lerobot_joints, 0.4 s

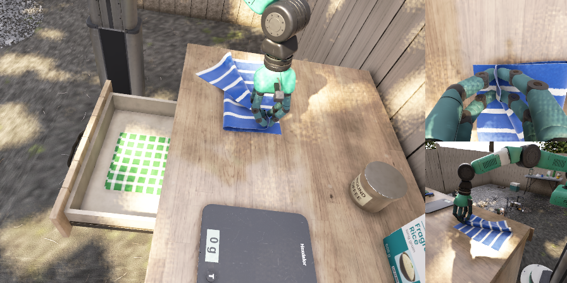R joints -51 75 36 0 59 139, 516 560 330, 10 14 -99, 3 -99 -13, 0, tips 18 -6 148, 18 9 148, -18 8 148, -18 -6 148. Torso joints 914. Camera 1038 372 863, -62 8 -78, -5 99 14
{"j1.pos": -50.8, "j2.pos": 74.9, "j3.pos": 36.5, "j4.pos": 0.3, "j5.pos": 58.7, "j6.pos": 139.3, "grip.pos": 0, "thumb_x.pos": 18.4, "thumb_y.pos": -5.7, "thumb_z.pos": 148.0, "index_x.pos": 18.4, "index_y.pos": 8.8, "index_z.pos": 148.0, "middle_x.pos": -18.4, "middle_y.pos": 8.2, "middle_z.pos": 148.2, "ring_x.pos": -18.4, "ring_y.pos": -6.3, "ring_z.pos": 148.2, "t1.pos": 914.5}

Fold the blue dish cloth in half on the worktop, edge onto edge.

{"j1.pos": -51.4, "j2.pos": 76.0, "j3.pos": 37.0, "j4.pos": 0.0, "j5.pos": 54.0, "j6.pos": 139.1, "grip.pos": 0, "thumb_x.pos": 18.4, "thumb_y.pos": 2.3, "thumb_z.pos": 143.0, "index_x.pos": 18.4, "index_y.pos": -6.2, "index_z.pos": 140.0, "middle_x.pos": -18.4, "middle_y.pos": -5.8, "middle_z.pos": 140.2, "ring_x.pos": -18.4, "ring_y.pos": 7.7, "ring_z.pos": 140.2, "t1.pos": 914.5}
